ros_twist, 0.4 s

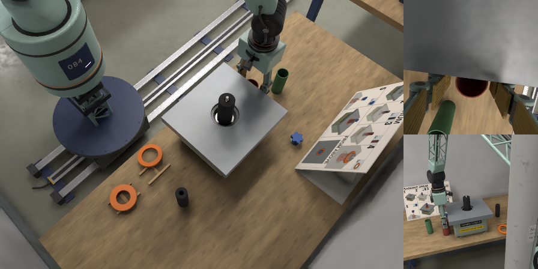R 672 363 105, 0 0 -100, -100 0 0, 77. Camera 995 -232 1113, -29 30 -91, 72 69 0

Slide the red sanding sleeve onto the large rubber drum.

twist: {linear: {x: 0.001, y: 0.002, z: 0.000}, angular: {x: 0.00, y: 0.01, z: 0.00}}
gripper: {position: 0.045}
